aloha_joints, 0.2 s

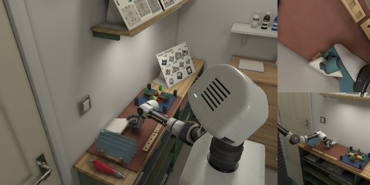R joints 22 39 64 49 -58 156, 558 -557 63, 95 7 -31, -31 -3 -95, 4, tips 16 33 122, 16 62 123, 6 44 70, -9 40 61, -21 40 55. Torso joints 443. Base. Camera 9 384 970, 38 -75 -54, -90 -45 -1
[0.382, 0.684, 1.118, 0.859, -1.020, 2.717, 0.05, 0.016, 0.033, 0.122, 0.016, 0.062, 0.123, 0.006, 0.044, 0.070, -0.009, 0.040, 0.061, -0.021, 0.040, 0.055, 0.443, 0.000, 0.000, 0.000]

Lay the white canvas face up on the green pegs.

[0.357, 0.697, 1.134, 0.897, -0.992, 2.705, 0.06, 0.016, 0.034, 0.122, 0.017, 0.061, 0.123, 0.006, 0.044, 0.072, -0.010, 0.040, 0.064, -0.021, 0.039, 0.058, 0.443, 0.000, 0.000, 0.000]
